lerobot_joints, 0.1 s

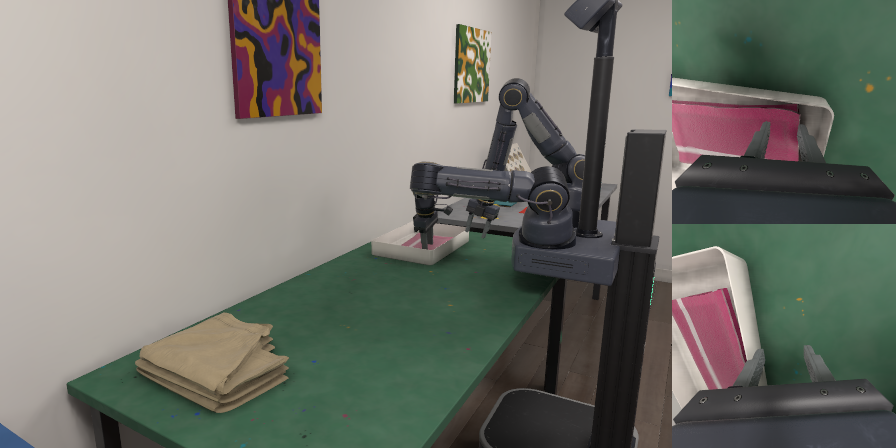R joints -43 50 -44 131 -80 -10 2, 381 -168 887, 24 -1 -97, -97 2 -24, 56. L joints 18 78 55 87 101 -64 -118, 506 4 863, 0 -21 -98, 2 98 -21, 39. Torso joints 585. Base. Camera -241 1752 1416, 54 -81 -24, -84 -55 -2
{"right_j1.pos": -42.8, "right_j2.pos": 49.6, "right_j3.pos": -44.3, "right_j4.pos": 131.3, "right_j5.pos": -79.7, "right_j6.pos": -9.7, "right_j7.pos": 2.3, "right_grip.pos": 51, "left_j1.pos": 18.2, "left_j2.pos": 78.2, "left_j3.pos": 55.3, "left_j4.pos": 87.2, "left_j5.pos": 101.3, "left_j6.pos": -63.9, "left_j7.pos": -118.1, "left_grip.pos": 35, "t1.pos": 584.9, "forward.pos": 0.0, "left.pos": 0.0, "turn_left.pos": 0.0}

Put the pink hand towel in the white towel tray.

{"right_j1.pos": -42.8, "right_j2.pos": 49.6, "right_j3.pos": -44.3, "right_j4.pos": 131.3, "right_j5.pos": -79.8, "right_j6.pos": -9.7, "right_j7.pos": 2.3, "right_grip.pos": 51, "left_j1.pos": 15.8, "left_j2.pos": 77.1, "left_j3.pos": 55.1, "left_j4.pos": 86.2, "left_j5.pos": 102.2, "left_j6.pos": -66.6, "left_j7.pos": -117.2, "left_grip.pos": 40, "t1.pos": 584.9, "forward.pos": 0.1, "left.pos": 0.1, "turn_left.pos": 0.0}
